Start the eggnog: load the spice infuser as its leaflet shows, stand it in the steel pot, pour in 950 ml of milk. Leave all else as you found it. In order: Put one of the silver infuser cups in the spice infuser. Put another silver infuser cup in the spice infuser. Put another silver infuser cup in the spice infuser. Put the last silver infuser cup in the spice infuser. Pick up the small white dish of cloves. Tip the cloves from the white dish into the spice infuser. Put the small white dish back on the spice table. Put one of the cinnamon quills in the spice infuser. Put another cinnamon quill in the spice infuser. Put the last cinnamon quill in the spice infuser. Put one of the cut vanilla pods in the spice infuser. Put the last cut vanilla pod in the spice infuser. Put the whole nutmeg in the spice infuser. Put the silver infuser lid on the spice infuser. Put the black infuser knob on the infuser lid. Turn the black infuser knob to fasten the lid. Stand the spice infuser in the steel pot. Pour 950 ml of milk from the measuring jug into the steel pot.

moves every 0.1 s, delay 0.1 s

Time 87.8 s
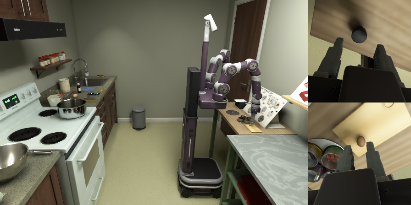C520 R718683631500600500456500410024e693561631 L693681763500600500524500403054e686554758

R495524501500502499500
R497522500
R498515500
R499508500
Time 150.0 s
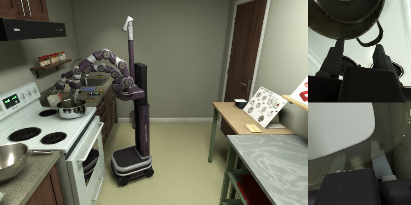C520 R231664746457579457413450495035e323596771 L327631644473596497580521444050e401544668

hold
hold
R502497498
R502493498
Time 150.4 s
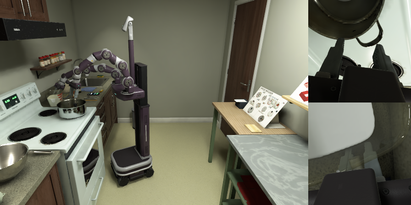C520 R232664746457579457414450494018e323597771 L327631644473596497580521444050e401544668

R501489498
R501484498
R502480499 L503499499
R503479500
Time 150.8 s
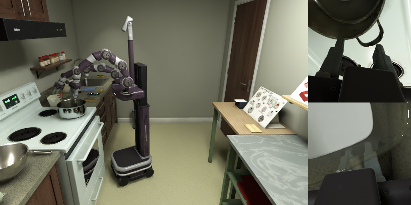C520 R231662745457580458414450493018e323595770 L327631644473596497580521444050e401544668

R503480500
R504486500
hold
hold
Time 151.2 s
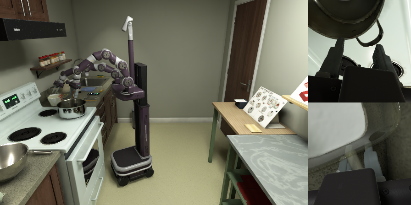C520 R231658746457580458414450494018e323591770 L327631644473596497580521444050e401544669

hold
R503494500
hold
R503493500497500499500
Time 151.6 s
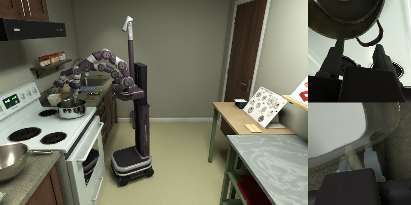C520 R231657746457580458414450494018e323592770 L327631644473596497580521444050e401544669

R503490500
R504487499
R505485499
R506483499
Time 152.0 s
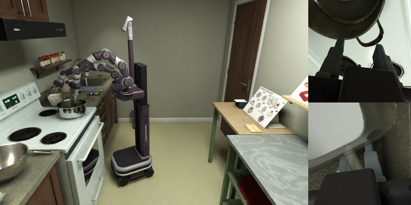C520 R230655746456580459414449494019e324591770 L327631644473596497580521444050e401544669

R505484500
R504486499
R504489499
hold
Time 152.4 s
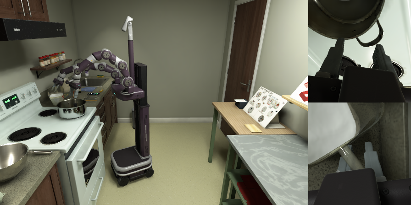C520 R231651745457580458414450493020e324588770 L327631644473596497580521444050e401544669

hold
hold
hold
hold
